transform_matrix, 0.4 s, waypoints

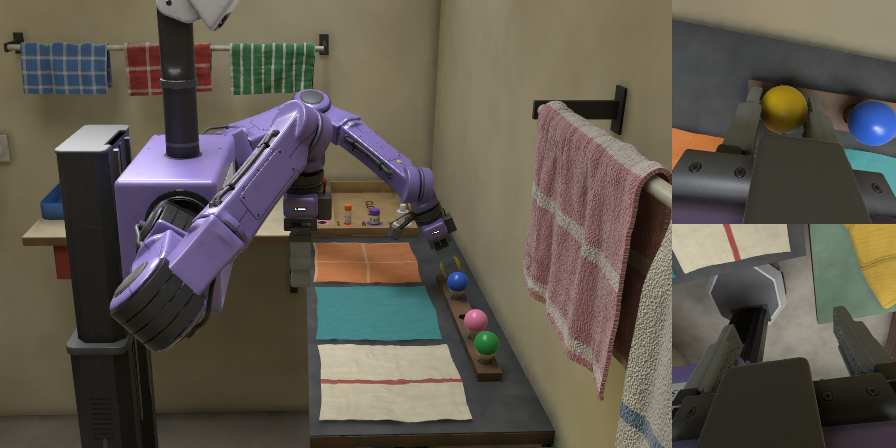R 269 -288 272, 0 0 -100, 0 -100 0, 94. L 599 210 57, 42 0 -91, 0 -100 0, 43. Base. Camera 283 -1377 735, 3 94 -34, 100 -3 1
right matrix: 1.000 -0.001 0.000 0.269 -0.001 -1.000 0.000 -0.288 0.000 0.000 -1.000 0.272; gripper: 0.094
left matrix: 0.908 0.002 0.420 0.599 0.002 -1.000 0.001 0.210 0.420 0.000 -0.908 0.057; gripper: 0.043
base: 0.000 0.000 0.000

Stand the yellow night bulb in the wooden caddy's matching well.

right matrix: 1.000 -0.001 0.000 0.269 -0.001 -1.000 0.001 -0.288 0.000 -0.001 -1.000 0.272
left matrix: 0.908 0.002 0.420 0.600 0.002 -1.000 0.001 0.210 0.420 0.000 -0.908 0.075; gripper: 0.041
